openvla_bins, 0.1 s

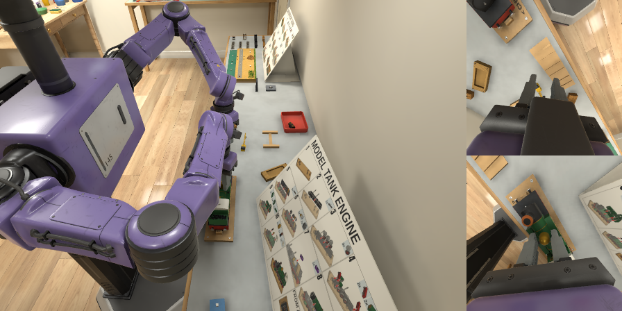R -38 83 790, 3 73 68, 91 27 -33, 29. L -27 -64 947, 3 73 69, -66 -50 56, 33. Base. Camera 701, -3 -72 -69

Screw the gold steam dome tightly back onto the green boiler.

128 128 128 129 151 150 0 128 128 128 128 128 128 88 128 128 128
